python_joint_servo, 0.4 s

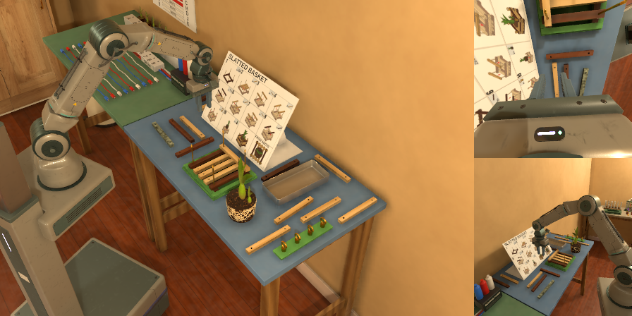R joints 36 34 13 89 -9 57 92, 555 -255 172, 0 0 -100, -92 38 0, 30. Torso joints 511. Base. Camera -698 -1194 1298, 63 40 -66, 53 -85 -2
arm.servo_j([0.634, 0.602, 0.231, 1.561, -0.160, 0.995, 1.609])
arm.gripper.move(0.030)
torso.move(0.511)
base.move(0.000, 0.000, 0.000)

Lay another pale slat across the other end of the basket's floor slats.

arm.servo_j([0.476, 0.673, 0.248, 1.613, -0.202, 0.879, 1.813])
torso.move(0.512)
